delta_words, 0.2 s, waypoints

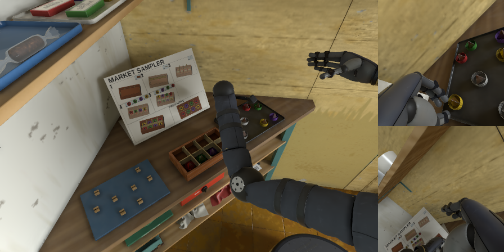R 375 325 566, -97 19 13, 14 0 99, 96, tips 15 -12 123, 21 106 124, 4 106 125, -13 107 122, -28 104 102. L 137 608 684, -5 100 6, -29 4 -96, 13, tips 15 -33 124, 24 -61 125, 6 -61 125, -10 -40 66, -21 -39 60. Camera 693, -2 71 71, 100 3 0

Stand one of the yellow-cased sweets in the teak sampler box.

R right 0 L right 7 down 17 away 19 cw 8 open 1t500500500i500500500m500500500r500500500l500500500
